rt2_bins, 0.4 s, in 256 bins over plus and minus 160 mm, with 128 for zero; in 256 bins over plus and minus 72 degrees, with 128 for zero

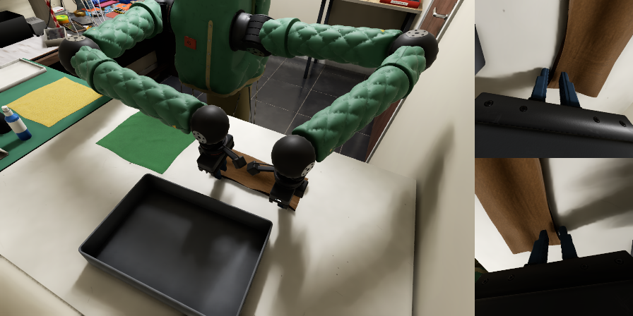R 654 376 824, -21 1 -98, 98 -4 -21, 20. L 661 575 823, -20 1 -98, -98 4 20, 20. Base. Camera 1094 620 1404, -64 -28 -72, -44 90 4

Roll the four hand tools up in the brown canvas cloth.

0 118 100 169 128 128 128 171 129 125 148 128 128 128 209 128 128 128
